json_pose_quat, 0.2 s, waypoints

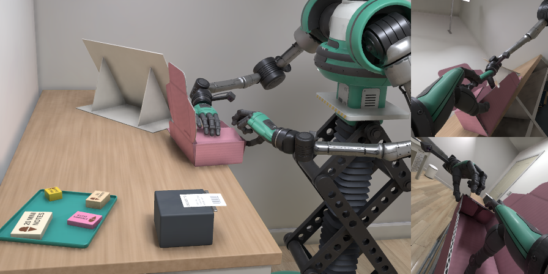R 432 15 896, -1 49 -87, -2 87 49, 96, tips 14 -37 105, 21 129 107, 4 130 108, -13 131 104, -31 125 83. L 349 57 943, 56 -63 -54, -36 41 -84, 51, tips 17 -15 124, 23 -81 126, 6 -81 125, -10 -40 65, -21 -39 58. Base. Camera 652 1472 1403, -13 -94 -31, -99 12 5
{"right": {"position": [0.432, 0.015, 0.896], "rotation": [0.004, 0.013, -0.968, -0.251], "gripper": 0.096, "thumb": [0.014, -0.037, 0.105], "index": [0.021, 0.129, 0.107], "middle": [0.004, 0.130, 0.108], "ring": [-0.013, 0.131, 0.104], "little": [-0.031, 0.125, 0.083]}, "left": {"position": [0.349, 0.057, 0.943], "rotation": [0.171, -0.311, 0.821, -0.447], "gripper": 0.051, "thumb": [0.017, -0.015, 0.124], "index": [0.023, -0.081, 0.126], "middle": [0.006, -0.081, 0.125], "ring": [-0.010, -0.040, 0.065], "little": [-0.021, -0.039, 0.058]}, "base": [0.000, 0.000, 0.000]}

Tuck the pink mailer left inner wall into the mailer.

{"right": {"position": [0.430, 0.015, 0.886], "rotation": [0.008, 0.012, -0.963, -0.269], "thumb": [0.018, -0.037, 0.105], "middle": [0.004, 0.128, 0.108], "ring": [-0.013, 0.131, 0.105]}, "left": {"position": [0.361, 0.058, 0.942], "rotation": [0.170, -0.313, 0.825, -0.438], "gripper": 0.064, "thumb": [0.013, -0.005, 0.123], "index": [0.023, -0.084, 0.126], "middle": [0.006, -0.085, 0.125], "ring": [-0.010, -0.040, 0.066], "little": [-0.021, -0.039, 0.059]}}
